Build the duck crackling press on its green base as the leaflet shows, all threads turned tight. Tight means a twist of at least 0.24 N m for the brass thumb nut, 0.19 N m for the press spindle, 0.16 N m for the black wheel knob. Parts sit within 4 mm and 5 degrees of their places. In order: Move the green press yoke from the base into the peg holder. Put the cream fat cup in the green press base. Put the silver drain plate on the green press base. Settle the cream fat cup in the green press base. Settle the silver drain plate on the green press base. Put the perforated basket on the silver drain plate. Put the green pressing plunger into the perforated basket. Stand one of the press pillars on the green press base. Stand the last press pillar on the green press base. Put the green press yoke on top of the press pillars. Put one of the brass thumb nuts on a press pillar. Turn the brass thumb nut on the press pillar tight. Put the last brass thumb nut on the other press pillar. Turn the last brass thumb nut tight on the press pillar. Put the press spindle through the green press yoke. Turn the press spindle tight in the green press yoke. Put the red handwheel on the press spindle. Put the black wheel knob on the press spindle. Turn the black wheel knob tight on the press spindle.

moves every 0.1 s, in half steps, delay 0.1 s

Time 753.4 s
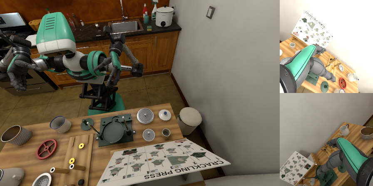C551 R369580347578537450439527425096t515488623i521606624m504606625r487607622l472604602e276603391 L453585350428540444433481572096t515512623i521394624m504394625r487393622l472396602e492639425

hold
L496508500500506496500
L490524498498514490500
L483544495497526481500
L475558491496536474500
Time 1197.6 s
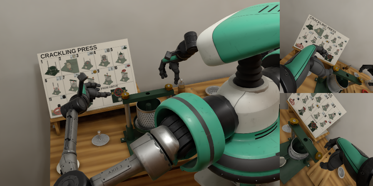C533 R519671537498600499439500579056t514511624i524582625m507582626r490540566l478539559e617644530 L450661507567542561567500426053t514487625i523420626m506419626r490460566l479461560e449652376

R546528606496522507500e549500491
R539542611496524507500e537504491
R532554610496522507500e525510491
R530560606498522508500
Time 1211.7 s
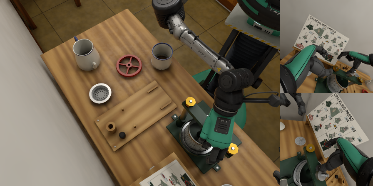C565 R550660283500600500475500403083t524499625i524596626m506596625r490541566l479539560e519627383 L587647266418542540544500590053t514487625i523420626m506419626r490460566l479461560e708637314

R470504524t486500499
R482504532t487494498
R498504535t490488498
R514502533t495485498
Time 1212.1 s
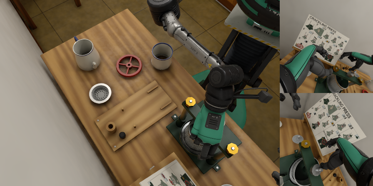C565 R545660286500600500475500403072t509510625i524596626m506596625r490541566l479539560e516628387 L586647266419542540544500590053t514487625i523420626m506419626r490460566l479461560e708637314

R523500522t501486499
R530500512t505490499
R530500499t508494500
R527500489t508499501
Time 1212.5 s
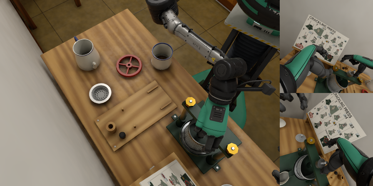C565 R549661291500600500475499403089t507492623i524596626m506596625r490541566l479539560e514629389 L587647266419542540544500590053t514487625i523420626m506419626r490460566l479461560e708637314

R516500479t507502501
R508500475t505505501
R497500474t504506501
R488500476t501507501
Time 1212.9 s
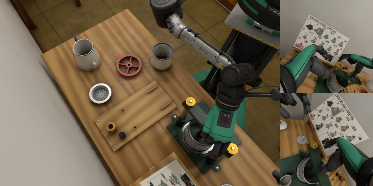C565 R553661286500600500475500403090t517491623i524596626m506596625r490541566l479539560e517629385 L587647266419542540544500590053t514487625i523420626m506419626r490460566l479461560e708637314

R478500482t499506501
R472500491t496506501
R468500502t493505501
R469500512t489503501
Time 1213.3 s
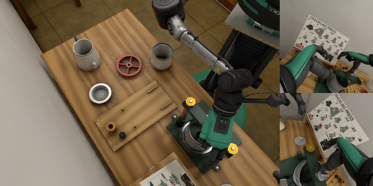C565 R550661283500600500475500403083t525498624i524596626m506596625r490541566l479539560e519628383 L587647266418542540544500590053t514487625i523420626m506419626r490460566l479461560e708637314

R472502523t487500500
R480504532t484494499e477500526
R495506535t484488498e479500525
R508506535t488481497
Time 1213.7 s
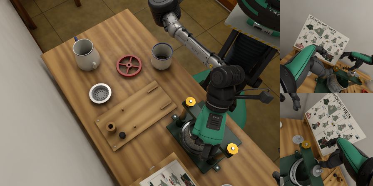C565 R545660286500600499474499403067t515514626i524596626m506596625r490541566l479539560e516628387 L587647265419542540544500590053t514487625i523420626m506419626r490460566l479461560e708637314

R523502528t495478497
R531500516t502484497
R531500500t505491498
R526502487t507501501
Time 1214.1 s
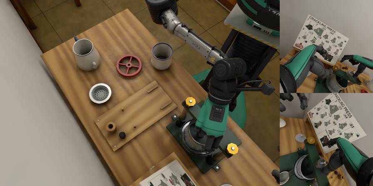C565 R549661291500600499475499403090t507491622i524596626m506596625r490541566l479539560e514629389 L587647266419542540544500590053t514487625i523420626m506419626r490460566l479461560e708637314

R516500479t507506502
R508500475t506508503
R497498474t504510502
R487500474t501511502
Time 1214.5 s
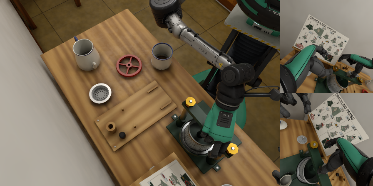C565 R553661286500600500475500403091t516491623i524596626m506596625r490541566l479539560e517629385 L587647266419542540544500590053t514487625i523420626m506419626r490460566l479461560e708637314

R478500482t499510501
R471500490t496508501
R467500501t493504500
R469500512t491501500
